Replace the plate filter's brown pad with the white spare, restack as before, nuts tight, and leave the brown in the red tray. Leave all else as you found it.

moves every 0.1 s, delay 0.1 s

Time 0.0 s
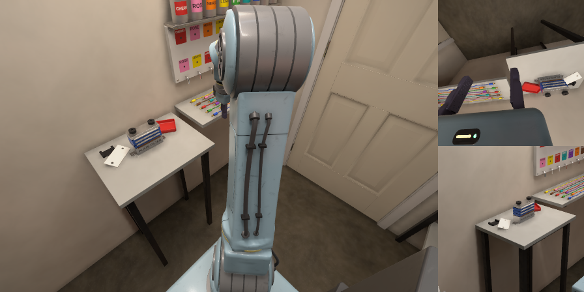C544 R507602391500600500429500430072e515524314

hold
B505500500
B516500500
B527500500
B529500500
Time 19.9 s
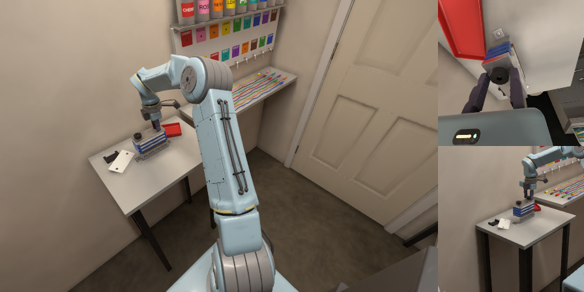C544 R437633411500600500542500409038e493554358

R492500498500551500500
R492500500500552500500
R492500502500553500500e486501496
R492500504500554499500e486503497
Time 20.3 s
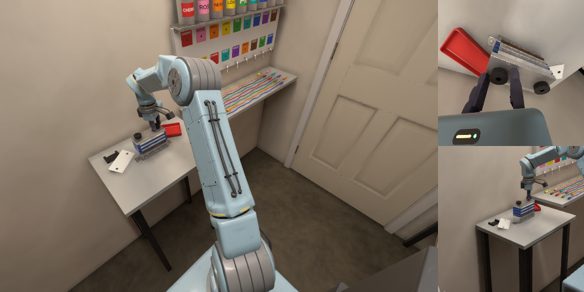C544 R434633411500600500465500406038e487553355

R493500505500555499500
R493500506500556500500
R496500507500555500500
R498500508500555500500
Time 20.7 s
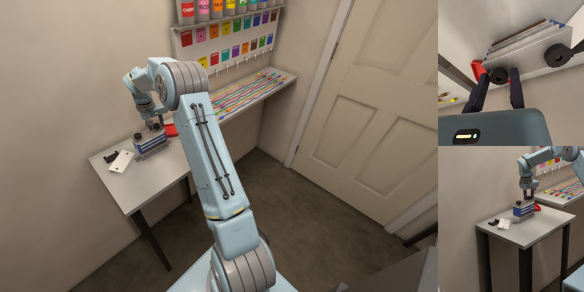C544 R431633413500600500407500464038e480555353

R499500508500555500500
R501501509500555500500
R502501509500555500500
R504500507500555500500
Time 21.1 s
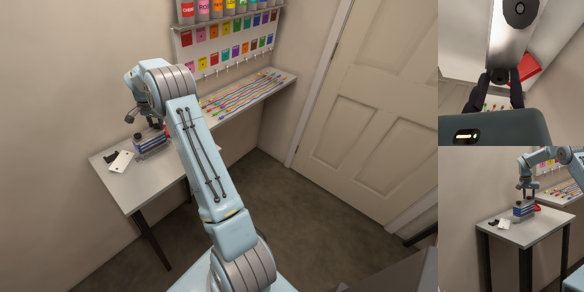C544 R431633417500600500411500546038e474557352

R506499506500555500500e493502498
R507500505500555500500e494502498
R508501504500556500500e492501496
R508500501500555500500
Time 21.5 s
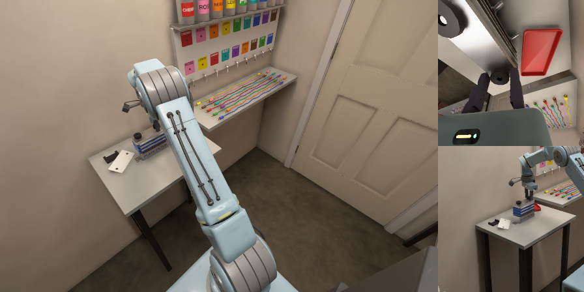C544 R434633419500600500476500597038e470557350

R509500500500555500500
R509500498500555500500
R507500496500555500500
R507500495500555500500
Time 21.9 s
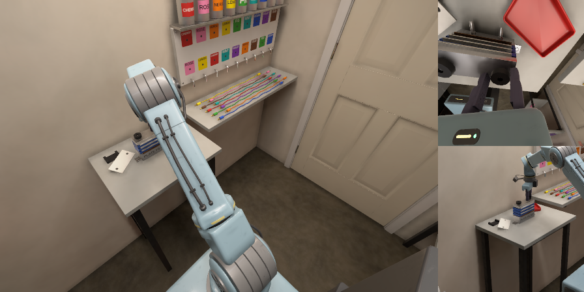C544 R438633418501600500556500583038e466557346

R506500494500556500500
R504500492500556500500
R502500492500552500500
R499500494500542500500e480506487
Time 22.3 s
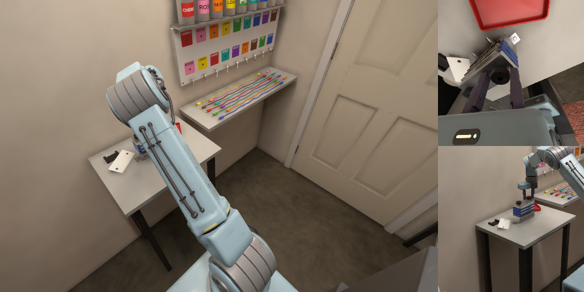C544 R440633415500600500599500514038e460557340

R497500496500530500500e477511488
R497500498500515500500e485508493
hold
hold
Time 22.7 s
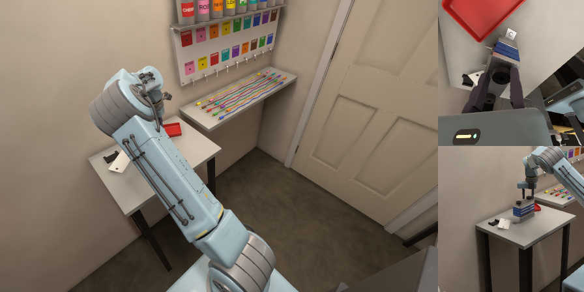C544 R439633414500600500599500486038e453560337

hold
R499500500500499500462
hold
hold
hold
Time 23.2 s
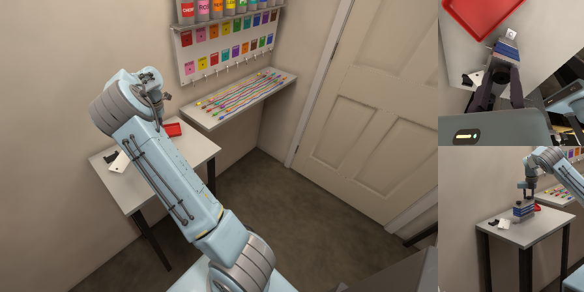C544 R439633414500600500599500486029e453560337

hold
hold
R500500501500493500500
R499500503500472500500
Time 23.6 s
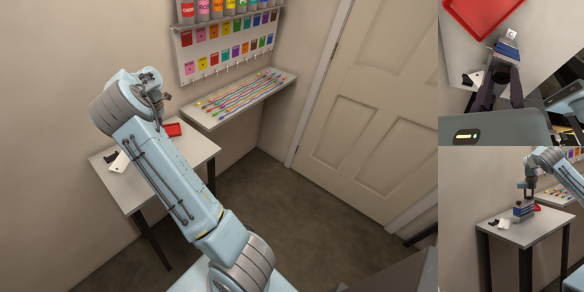C544 R439633414500600500599500488028e454560337

R499500505500453500500
R497500506500445500500
R496500506500444500500
R495500505500445501500
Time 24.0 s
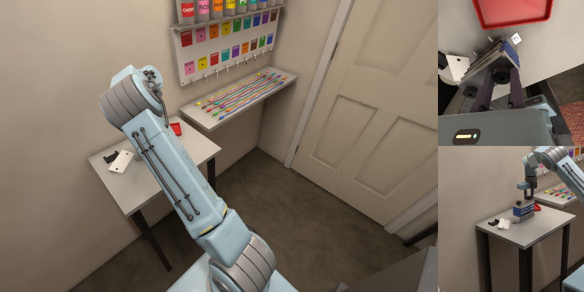C544 R438633417501600500583500555028e460558342

R494500504500445501500
R493500502500444500500
R492500501500444500500
R492500499500444501500
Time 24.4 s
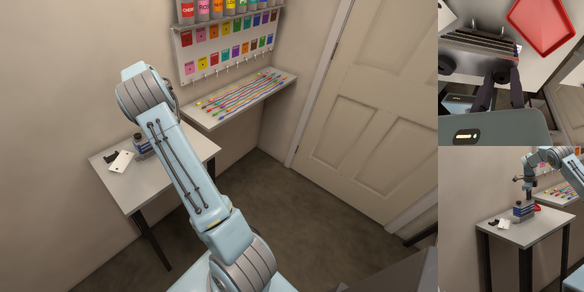C544 R436633418501600500514500599028e465558346

R493500498500445500500
R493500497500445500500
R494500495499445500500
R495500494499444500500
